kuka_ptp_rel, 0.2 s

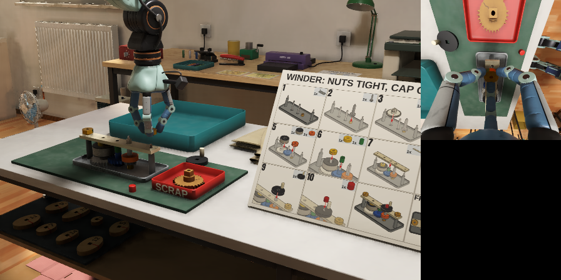R joints 12 32 98 3 42 -165, 491 -106 125, 0 0 -100, -88 48 0, 22, tips 0 -19 146, 17 10 146, -16 9 147. Torso joints 276. Base. Camera -369 -826 460, 80 52 -31, 54 -84 -1

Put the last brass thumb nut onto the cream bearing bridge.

PTP_REL {A1 -0.02, A2 0.52, A3 0.11, A4 0.03, A5 -0.63, A6 -0.03}
GRIP(6.6)
